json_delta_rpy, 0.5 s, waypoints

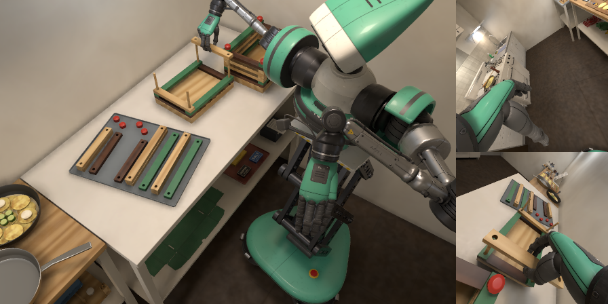R -66 -711 192, 0 0 -100, 99 17 0, 25, tips 15 26 124, 23 66 126, 7 66 125, -10 43 56, -20 37 57. L 409 198 451, 0 1 -100, -87 -50 0, 96, tips 15 12 123, 21 -106 124, 4 -106 125, -13 -107 122, -28 -104 102. Base. Camera 851 445 1244, -41 -48 -77, -74 67 -3

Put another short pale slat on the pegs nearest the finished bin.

{"right": {"position": {"x": 0.7, "y": -0.8, "z": -6.2}, "rotation": {"roll": 0.0, "pitch": 0.1, "yaw": -0.1}, "grip": 0.10, "thumb": {"thumb_x": 1.0, "thumb_y": 13.1, "thumb_z": -3.0}, "index": {"index_x": -0.6, "index_y": -6.8, "index_z": -2.2}, "middle": {"middle_x": -0.5, "middle_y": -5.3, "middle_z": -2.0}, "ring": {"ring_x": -0.2, "ring_y": 0.1, "ring_z": -0.4}, "little": {"little_x": 0.7, "little_y": 0.1, "little_z": 0.3}}, "left": {"position": {"x": 0.0, "y": 0.2, "z": -0.2}}, "base": {"forward": -0.1, "left": 0.0, "turn_left": 0.0}}
